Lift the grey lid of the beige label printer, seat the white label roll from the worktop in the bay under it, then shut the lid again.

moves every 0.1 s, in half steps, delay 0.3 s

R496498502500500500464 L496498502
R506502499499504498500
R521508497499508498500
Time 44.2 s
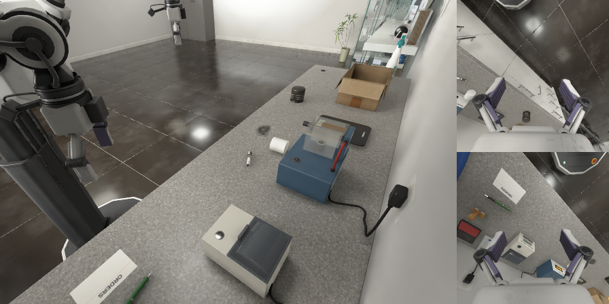C538 R436567332500600500483500599096e369488298 L441553521500600500483500599096e377454510

R547516495500516496500
R571526493499524494500
R590532489497530490500
R602538487497534490500
R610540485498536488500
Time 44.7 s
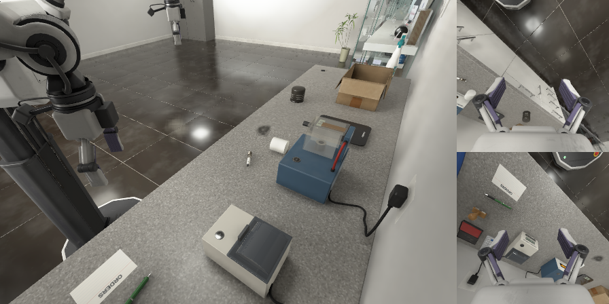C538 R442570331501600500491500600080e374483302 L441553521500600500483500599096e377454510

R611540487498536488500
R610540485498536488500
R610540485498536488500
R610540485497536486500 L496500502
R613540486497538486500
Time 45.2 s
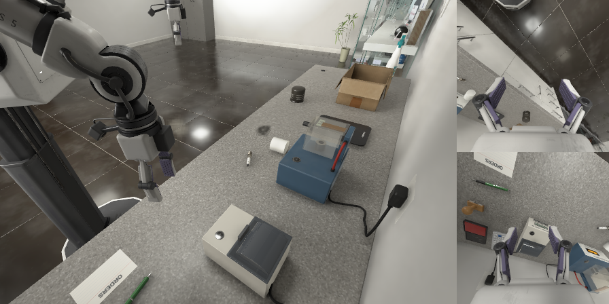C538 R468580328506600496519502598060e398479322 L441553521500600500483500599096e377454510

R607538487498536488500
R598534487498532488500
R577528490497526490500
R555520492498518492500
R530510497499512494500
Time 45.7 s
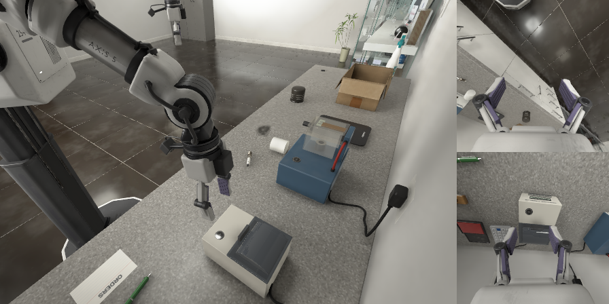C538 R495590324512599492548502588060e419494339 L441553521500600500483500599096e377454510

hold
hold
hold
hold
hold
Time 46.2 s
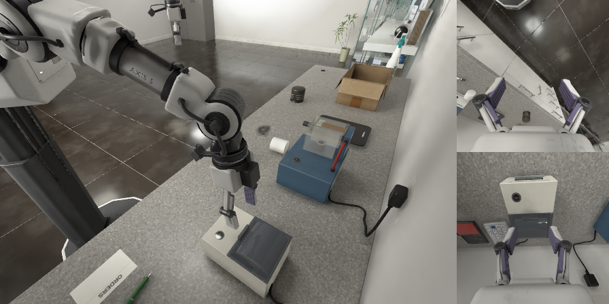C538 R506595322515598489558500581060e427509346 L441553521500600500483500599096e376453510

hold
R495496503
R493494504
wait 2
R494496501
hold
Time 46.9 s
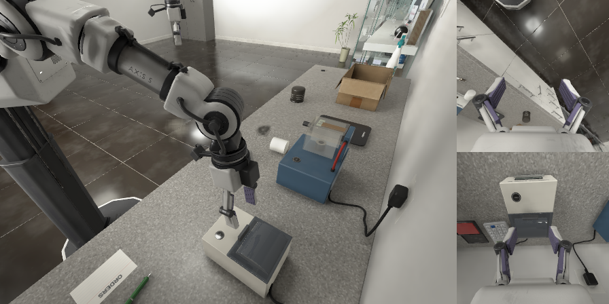C538 R506594323515598489558500581060e426508346 L441553521500600500483500599096e377453510

R496498502
R497510499
R498528496
R501544493
R503556489
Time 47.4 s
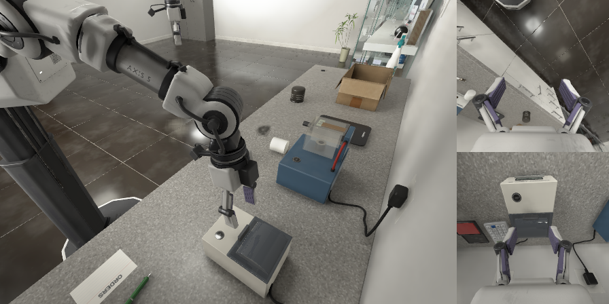C538 R505594322515598489558500581060e426507346 L441553521500600500483500599096e377453510

R501552490499500498500
R501544493
R498526496
R496512500
R496500502
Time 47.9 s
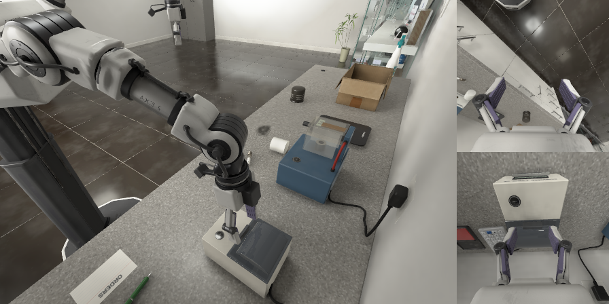C538 R507606320515598489558500581060e428518346 L442553521500600500483500599096e377453510

hold
hold
R495498503500500500478
hold
hold
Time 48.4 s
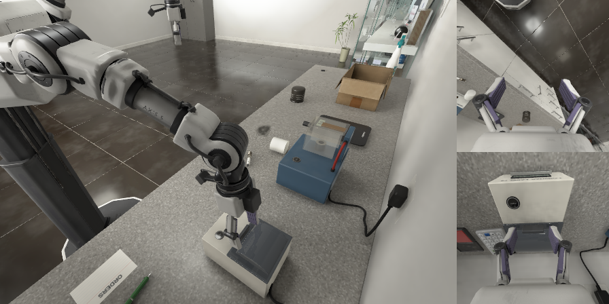C538 R507609319516598489558500581060e429523347 L441553521500600500483500599096e377453510

hold
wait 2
R497484499499500498500
R503468496498500496500
R509448491496500493500
R517438486492500490500
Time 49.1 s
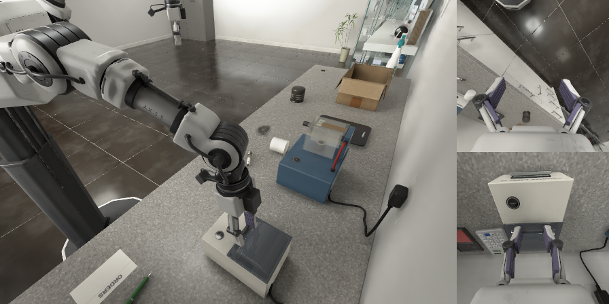C538 R507609320516598489558500581040e429523347 L441553521500600500483500599096e377453510

R527436478490500485500
R536440473487500480500
R543448467482500476500
R549456464480500472500
R549470464480500472500
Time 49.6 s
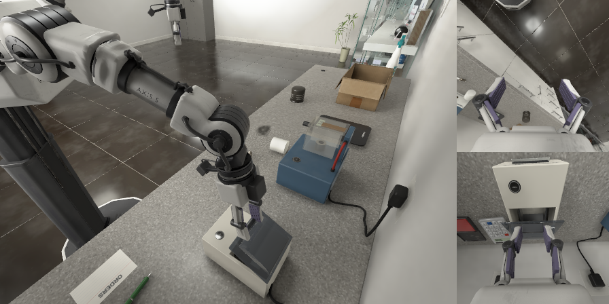C538 R510598317521597485558500582040e428517346 L441553521500600500483500599096e377453510

R545482466481500474500
R535492472483500477500
R525496479488500482500
R512500489491500489500
hold
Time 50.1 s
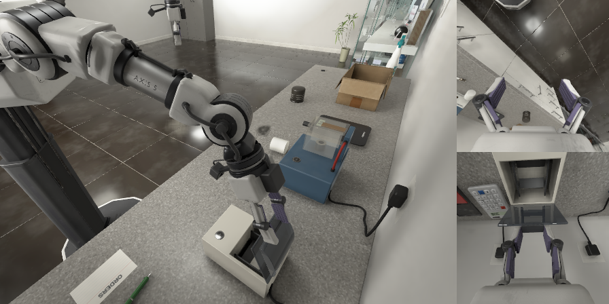C538 R522589309540587472558500582040e428517346 L441553521500600500483500599096e377454510

hold
hold
R493498504500500500520
hold
hold
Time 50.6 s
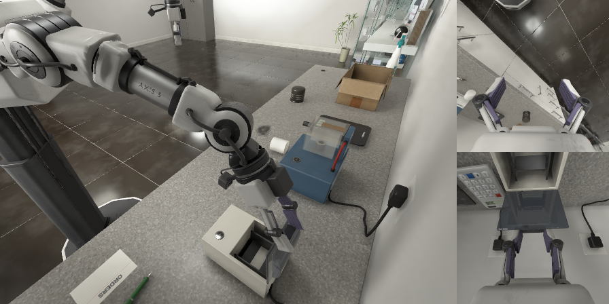C538 R526589306547582467558500582040e428519346 L441553521500600500483500599096e377453510

hold
R493492504
R491476505
R491456512504504498500
R492442539516512500500
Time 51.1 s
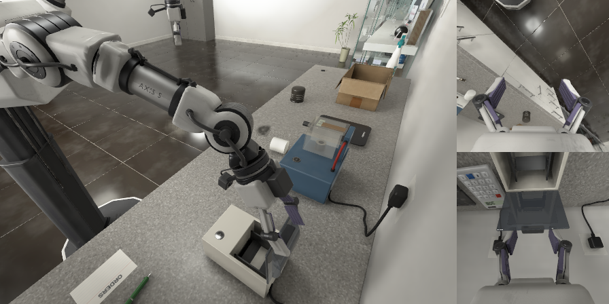C538 R526589306547582467558500582060e428519346 L441553521500600500483500599096e377453510

R493442570531522503500
R497448602548530503500
R499458622555534504524
R499462631561536503500
R499466631562538505500
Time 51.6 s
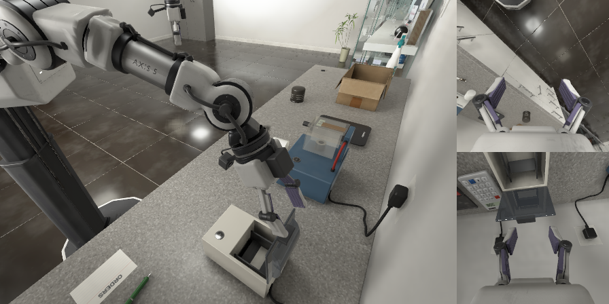C538 R526580312544585472564492577060e428511348 L441553521500600500483500599096e377453510

R499464631564538504500
R499464631562538505500
R501462630563536506500
R505462630565536505500
R509464628565536505500
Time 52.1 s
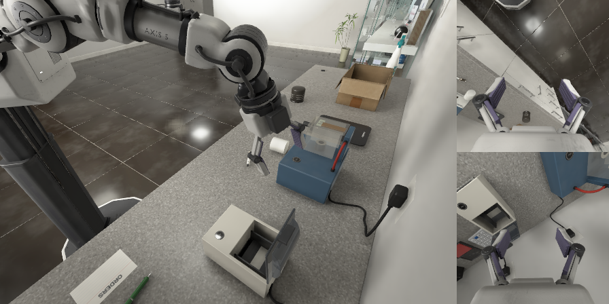C538 R527571341538593502583465543084e429507355 L441553521500600500483500599096e377453510

R511462628563538506500
R511462628563538506500
R513462627563536506500
R512460626563536506500
R514460620562536505500
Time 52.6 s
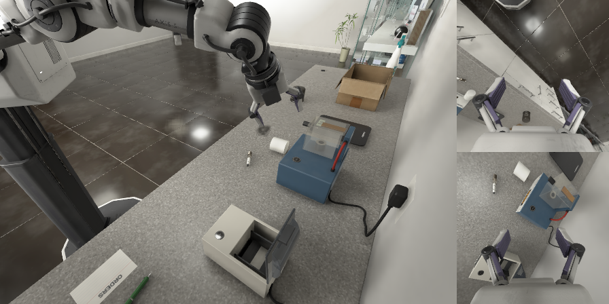C538 R530563371539585536591460495084e430505362 L441553521500600500483500599096e377453510

R513464611557536505500
R511468599551532506500
R508474576539524504500
R504482553528516501500
R501490527516510500500
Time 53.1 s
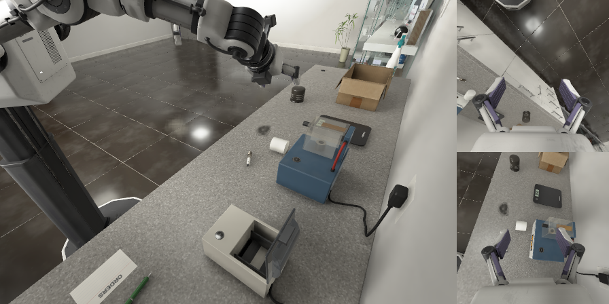C538 R534554400550563560585479451084e430499370 L441553521500600500483500599096e377453510

hold
hold
hold
hold
R495500503 L496500502
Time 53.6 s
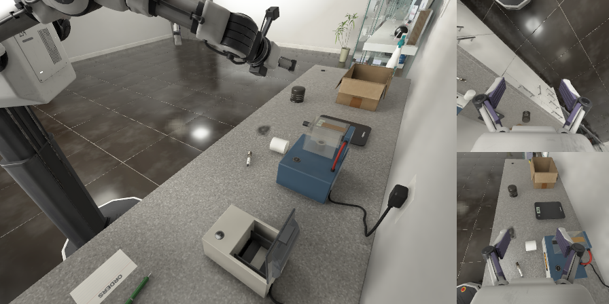C538 R536551412557552564578493437084e429497375 L441553521500600500483500599096e377453510

R495506503e506524503 L496506502e508514502
R495516503e506534503 L497516499e508524502
R496526500e505544502 L497528499e507536501
R496536500e505552502 L497536499e507544501
R496544500e505560502 L498544501e508552502
R496552500e505566502 L498552501e511556503
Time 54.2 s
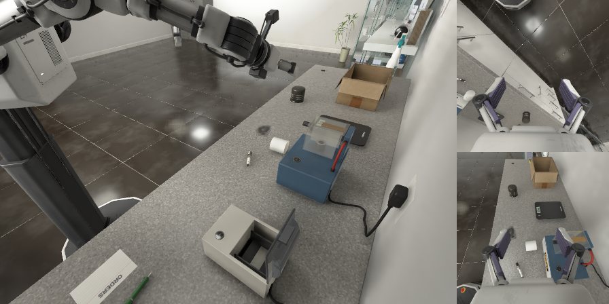C538 R536553412557551565578493438084e429499375 L441555521500600500483500599096e377455510

R496556500e506568503 L498558501e513558502
R496554500e505566502 L496556500e513556502
R496548500e505562502 L496548500e510554501
R496544500e504560503 L496544500e508552502
R494542501e504558503 L496542500e507552501
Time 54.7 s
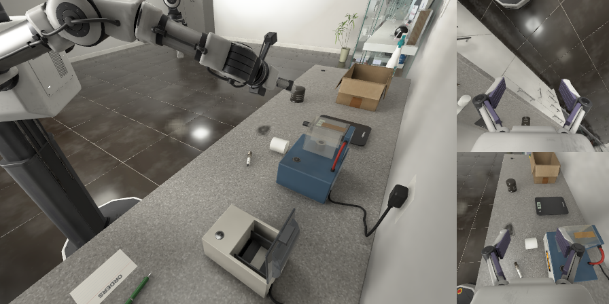C538 R536565412557551565578493437084e430510375 L441568521500600500483500599096e377466510

R494544501e504560503 L498544501e508554502
R496546500e504562503 L498546501e508554502
R496544500e505562502 L498546501e508554502
R496544500e504560503 L497546499e507554501
R496546500e504562503 L497548499e507554501
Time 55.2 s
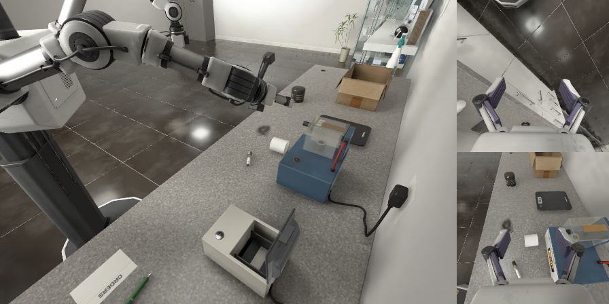C538 R536577412557551564578493437084e430521375 L441579521500600500483500599096e377477510

R496546500e504562503 L496546500e507554501
R496546500e505562502 L496546502e508554502
R496544500e504560503 L498544501e506552503
R496544500e504560503 L498546501e508552502
R496540500e504558503 L497542499e507552501
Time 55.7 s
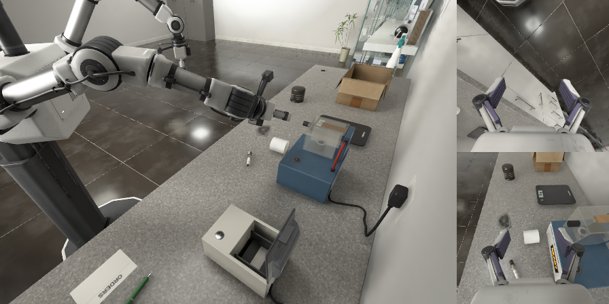C538 R536588412557551564578493437084e430533375 L441591521500600500483500599096e377489510

R496544500e504560503 L497546499e507552501
R494544501e504560503 L497546499e507554501
R495548503e504562503 L498548501e508554502
R496546502e504560503 L498546501e506554503
R496546500e505562502 L496546502e506552503
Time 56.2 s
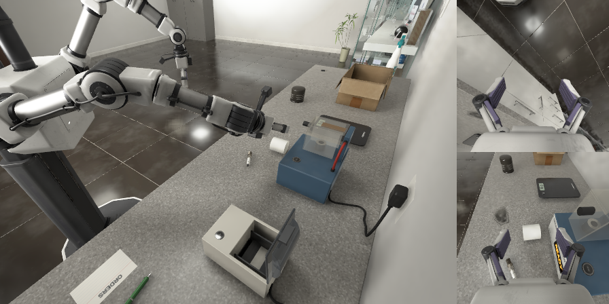C538 R536600412557551564578493437084e430544375 L441602521500600500483500599096e377500510

R496544500e504560503 L496546502e505552502
R496544500e504560503 L497544499e505552502
R496542500e504558503 L497542499e504552500
R496534500e503554501 L498534501e503548501
R496524500e503544501 L498526501e503540501
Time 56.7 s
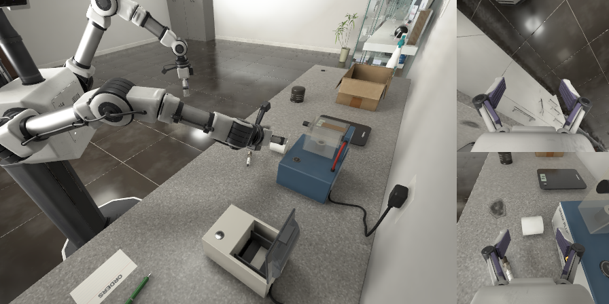C538 R536611412557551565578493437084e430556375 L441614521500600500483500599096e377512510

R496514500 L498516501e505526502
hold
hold
hold
hold
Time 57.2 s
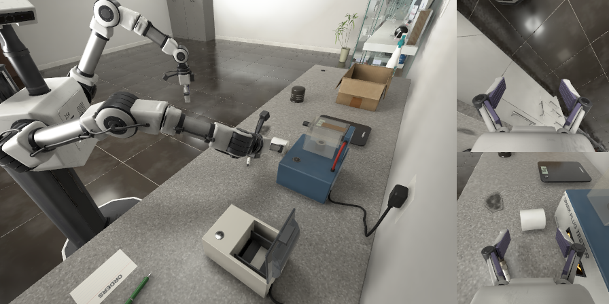C538 R536618412557551564578493437084e429565375 L441621521500600500483500599096e377521510

R502508508502498499496
R510518518505498497500
R518532524507498496500
R522536527509498495500
R518532524507498496500
R512524518507500496500
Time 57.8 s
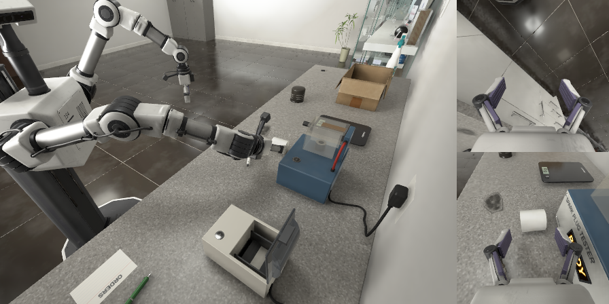C538 R537620414556550566578493438080e430568376 L441621521500600500483500599096e377521510

R505514513 L496498500
R499506507
R497500504
hold
hold
